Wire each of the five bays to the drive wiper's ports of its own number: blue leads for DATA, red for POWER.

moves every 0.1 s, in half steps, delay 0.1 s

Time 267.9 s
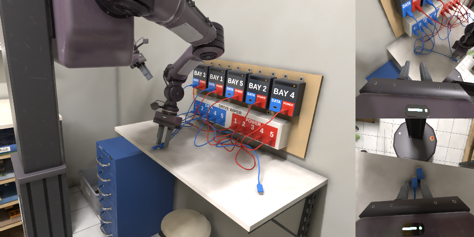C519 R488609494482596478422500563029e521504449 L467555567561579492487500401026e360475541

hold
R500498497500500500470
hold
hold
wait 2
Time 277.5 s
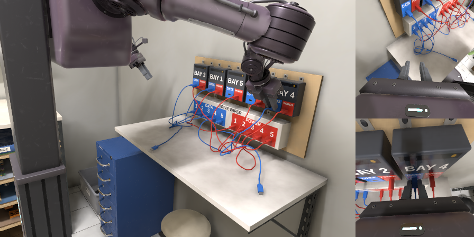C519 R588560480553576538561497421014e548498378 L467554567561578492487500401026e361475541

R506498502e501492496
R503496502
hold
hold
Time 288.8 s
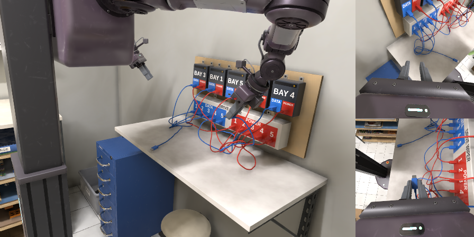C519 R546564463462583540573500569014e547482367 L467555567561579492487500401026e360474541

R490478558504556501500
R490480558506558502500
R489482557506558502500
R489484557504558501500
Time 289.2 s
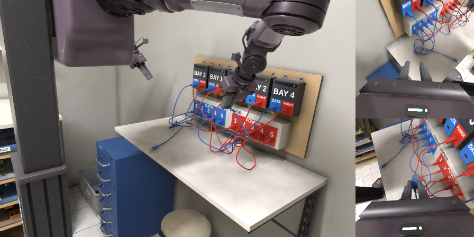C519 R544559476482581555595500531015e546485365 L467555567561579492487500401026e361474541

R489486557504558501500e514512547
R489490557504556501500e518510562
R490490558504556498500
R490492558504558498500
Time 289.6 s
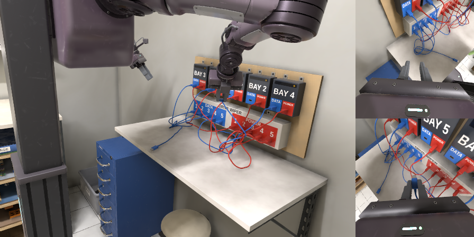C519 R542557490507579560599500488015e549488374 L467555567561579492487500401026e360475541

R490496555504558498500
R490498555504558498500
R492500557504558498500
R493504555502554497500e469524641
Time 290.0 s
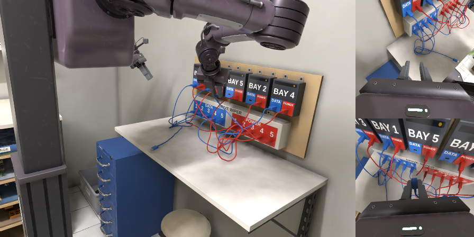C519 R540556503534577554585500447015e551493397 L467555567561579492487500401026e360475541

R492510549502546497500e462518625
R497514533501532498500
R501514516501516498500
R503508502500506500500
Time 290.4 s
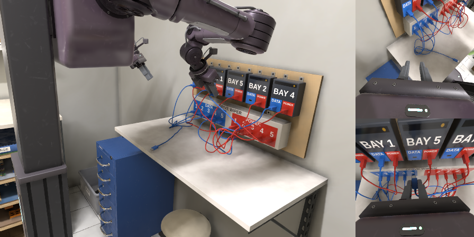C519 R539558514551576541563500422015e544497422 L467555568561579491487500401026e360475541

R504504498
R501500498
hold
hold
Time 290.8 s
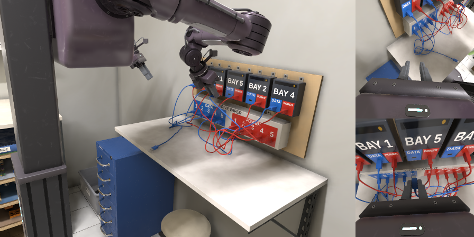C519 R540560515552576540561500421015e543498424 L467554567561579492487500401026e360475541

hold
hold
hold
R519498508501502498500
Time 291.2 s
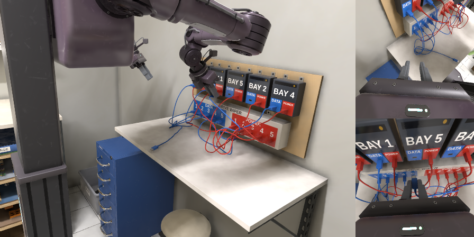C519 R539560515552576539561499421015e543498424 L467555568561579492487500401026e360475541

R540498521502502497500
R545498527
R540498526
R528498519
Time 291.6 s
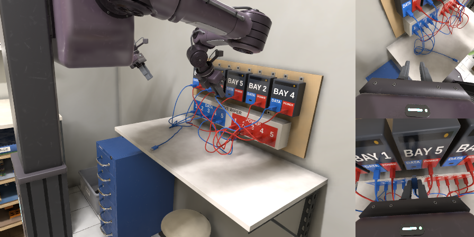C519 R548560520554575539560499420015e543497424 L467555568561579492487500401026e360475541

R520496513
R515496509
R512498507e499490507
R512500507
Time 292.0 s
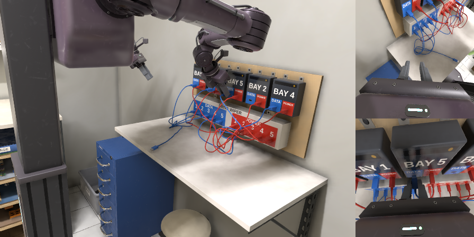C519 R552560523554575540560499420015e543496425 L467555568561579492487500401026e360475541

R515498509
R519500512
R522500514
R520500513
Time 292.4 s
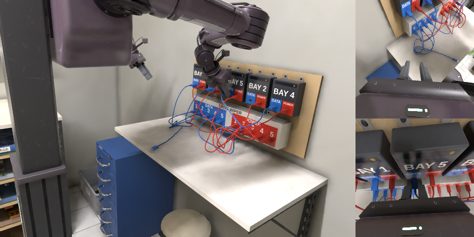C519 R553560524553575539561499420015e543495426 L467554567561579492487500401026e361474541

hold
hold
hold
R517500511
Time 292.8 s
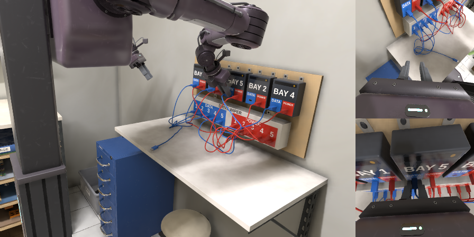C519 R554560525553575539560499420014e543494427 L467554567561579492487500401026e361475541

R520500513
hold
hold
R511500506
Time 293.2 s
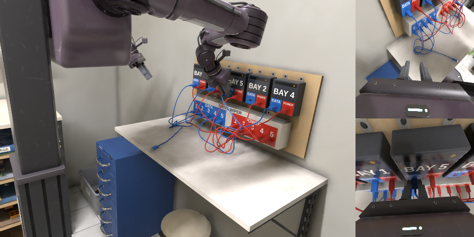C519 R554560525553576539561499420014e542495427 L467554567561578492487500401026e361475541

R503498500
R498498496
R495498496
hold
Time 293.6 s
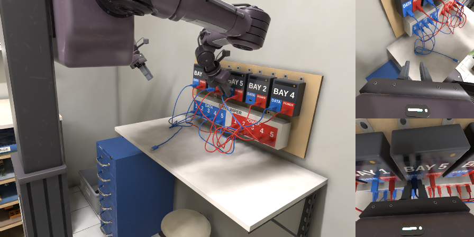C519 R554560525553575539560499420014e543495426 L468555568561579491487500401026e361475541

hold
hold
hold
R496498495502500501512
hold
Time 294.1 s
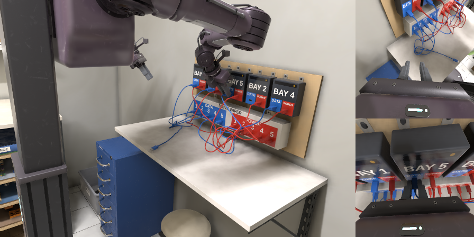C519 R554560525554574540560499420014e543495426 L467555568561579492487500401026e360474541

hold
hold
R498498496
hold
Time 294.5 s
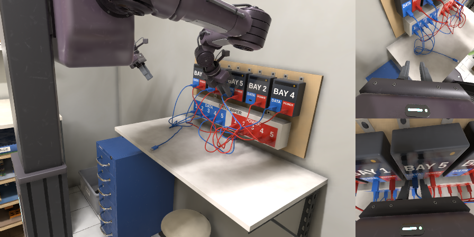C519 R553560525553574540560500420026e543495425 L467555568561579492487500401026e360474541

hold
hold
hold
hold
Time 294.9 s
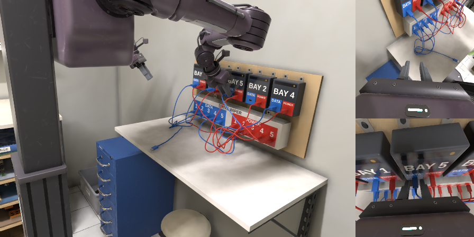C519 R554560525553575540560500420026e543495425 L467555568561579492487500401026e360474541

R493486487 L501502486500508500503
R487476475500498500500 L505508471502520501500
R490472451500494500500e519484466 L508516453502532501500
R498474430500488500500 L512522439500542500500
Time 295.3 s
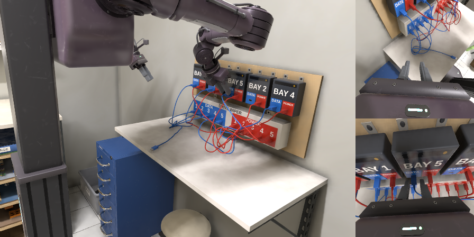C519 R552557522553575540561500421026e544495423 L468556565560579487480500402026e361475542

R513484411499482502500 L515524428500550500500
R526494398499480502500 L513526424502554501500
R531498395499478502500 L513528424502554501500
R530500396499476502500e501480362 L513528424502554501500
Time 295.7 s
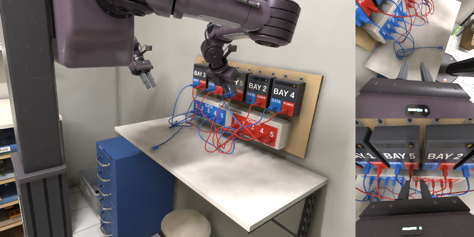C519 R555554502546575547571500430026e551491402 L471562549550579465442500419029e368479547

R528500398499476502500e487472366 L512528426502554501500
R530498399499478502500 L514528427502554501500e574526532
R530500396497478500500 L514528427502554501500
R530500396497476500500 L514526427502552501500
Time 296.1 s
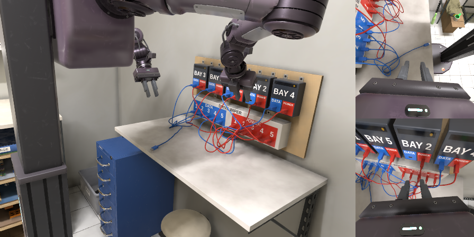C519 R562554479537576553582500443026e548486371 L474569533531580448414500449029e381485553

R531500398499476502500 L513528424502552501500
R532500396499478502500 L512528426502554501500
R531500395497478500500 L514528427503554500500
R530500396497478500500 L514528427503554500500
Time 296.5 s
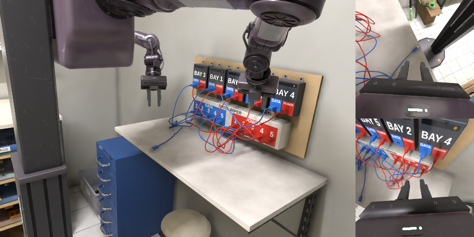C519 R568554460527577557590500457026e536482347 L477574518510580442401500483029e400491557

R528500398499476502500 L512528429503552500500
R528500398499476502500 L511530430502552501500
R529498401497478500500 L511538437500546500500
R525498408497480500500 L509548449501536498500
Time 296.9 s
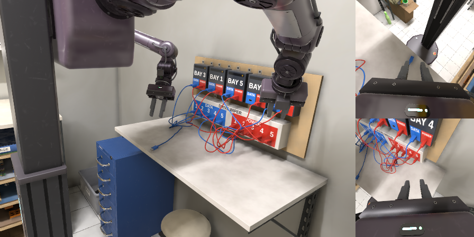C519 R575554434515578560597500476026e523478334 L480582501483581444404500529029e422496556

R518500431497484500500 L503564470501522498500
R510498455500490500500 L500574487501512498500e542526475
R503498480500494500500 L497560498
L497538500
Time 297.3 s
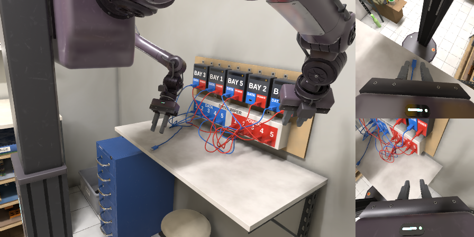C519 R580554420509579561599500486026e518476331 L482597494475582448410500543029e436502550

R496498502 L497520500
L497506500
L497500500
hold
hold
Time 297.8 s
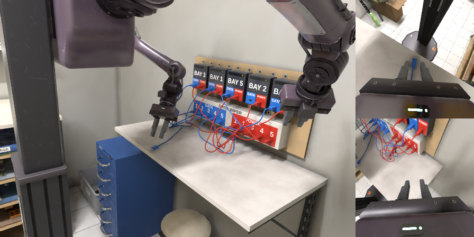C519 R580554420508579561599500487026e518476331 L482601495476582448410500543029e438504548

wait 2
R495498504 L496500502
R494498505
L496500502
hold
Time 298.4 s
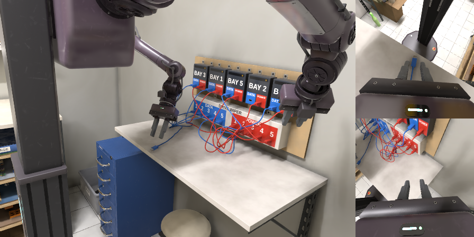C519 R579554420508579561599500487026e518476331 L481601495476582448410500543029e437504548

hold
hold
L497506498499502502500
L496518495496502502500
L496532489493504502500
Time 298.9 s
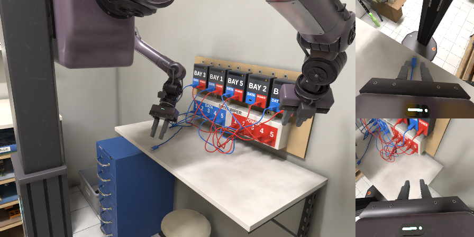C519 R579554420508579561599500487026e518476331 L481602495475581448410500543029e438504548

L494542488492506504500
L496534489495506504500
L495524494496504502500
R497496500 L495512496
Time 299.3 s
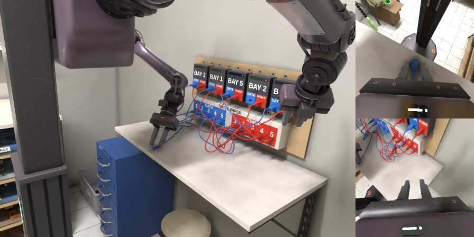C519 R579554420508579561599500487026e518476331 L481609492471578445411500547029e443509543

hold
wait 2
L496500499500500500471
hold
hold
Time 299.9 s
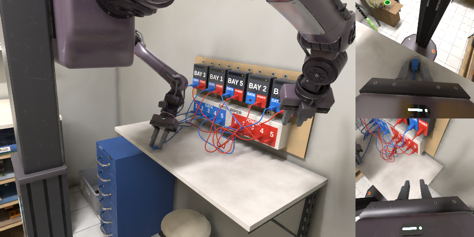C519 R579554420508579561599500487026e518476331 L481611492470577444412500547029e444510542

hold
hold
hold
hold
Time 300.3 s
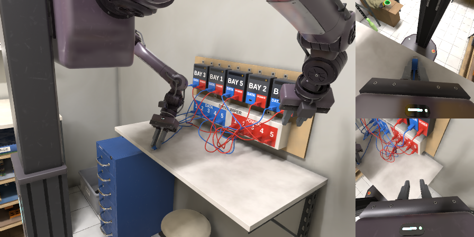C519 R579554420508579561599500487026e518476331 L481611492470577444412500547015e444510542

hold
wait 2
L497486498501500498500
L500470497503496500500
L505450496507486498500
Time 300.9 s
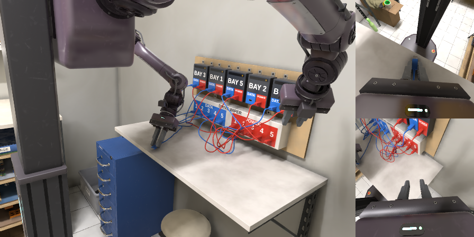C519 R579554420508579561599500487026e518476331 L481609492471578445412500547015e443509543

L509438492512476494500
L513438487518466493500
L519442485522456494500
L525446484522452494500
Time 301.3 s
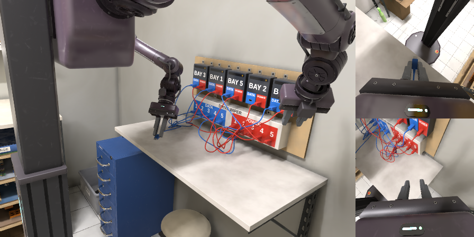C519 R579554421508579561599500487026e518476331 L484596490485585449404499527015e433505550

L528448484522450497500
L531450486520450500500e498484506
L533450487519450502500
L534452489516448502500
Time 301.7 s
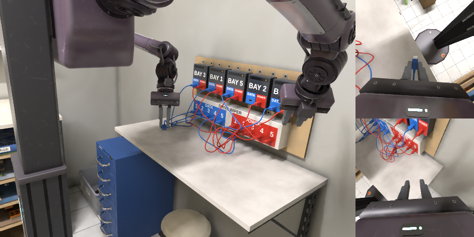C519 R579554420508579561599500487026e518475331 L491585487504592462401499489015e428502552

L536456490513446503500
L539456492512446504500
L541458493509446505500e551484486
L543462493505446504500e551468489
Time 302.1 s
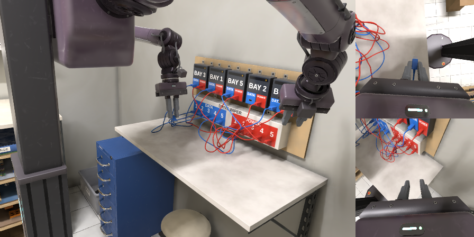C519 R579554420508579561599500487026e518475331 L498576484513596474411500455015e434500551

L546464496503446502500e555454487
L548464497502444501500e552456485
L548468500498444499500e545462482
L552472502497446498500e538468484
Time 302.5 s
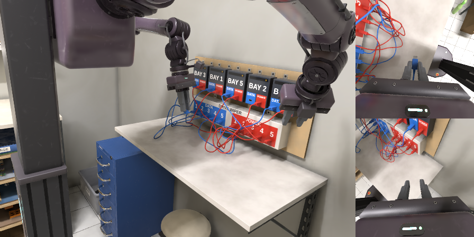C519 R579554420508579561599500487026e518476331 L511567483521597485441500419015e446492548

L553474503496446495500e535480481
L555476504497446490500e533494477
L558478507499446489500e533498477
L558482507498448486500e534502473
